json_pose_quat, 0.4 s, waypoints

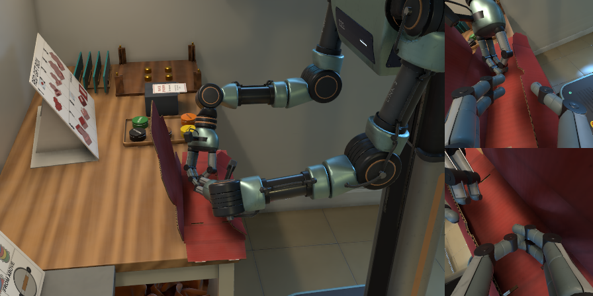R 478 -72 18, 20 53 -83, 77 -61 -20, 0, tips 0 2 142, 12 -2 143, -12 -3 140. L 441 22 50, -5 -86 -51, -89 27 -36, 41, tips 0 28 145, 12 -30 147, -12 -30 147. Base. Camera 618 1152 834, -14 -86 -50, -99 16 0
{"right": {"position": [0.478, -0.072, 0.018], "rotation": [0.209, -0.871, -0.392, -0.208], "gripper": 0.000, "thumb": [0.000, 0.002, 0.142], "index": [0.012, -0.002, 0.143], "middle": [-0.012, -0.003, 0.140]}, "left": {"position": [0.441, 0.022, 0.050], "rotation": [0.279, 0.444, -0.747, 0.409], "gripper": 0.041, "thumb": [0.000, 0.028, 0.145], "index": [0.012, -0.030, 0.147], "middle": [-0.012, -0.030, 0.147]}, "base": [0.000, 0.000, 0.000]}

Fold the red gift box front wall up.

{"right": {"position": [0.475, -0.073, 0.011], "rotation": [0.211, -0.872, -0.392, -0.203], "thumb": [0.000, 0.024, 0.126], "index": [0.012, -0.019, 0.133], "middle": [-0.012, -0.014, 0.135]}, "left": {"position": [0.444, 0.023, 0.043], "rotation": [0.270, 0.443, -0.750, 0.410], "gripper": 0.047, "thumb": [0.000, 0.035, 0.146], "middle": [-0.012, -0.029, 0.146]}}
